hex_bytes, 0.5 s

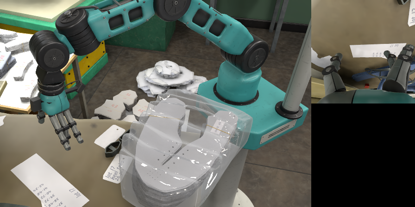R -269 573 578, -14 99 -9, 75 5 -66, 95, tips 0 -56 122, 19 85 110, 0 54 124, -19 85 110. Camera 1601, 0 64 77, 100 0 0

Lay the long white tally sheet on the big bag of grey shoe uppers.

5B47B0B697847CD7F7193800800800800800800800800800800800800
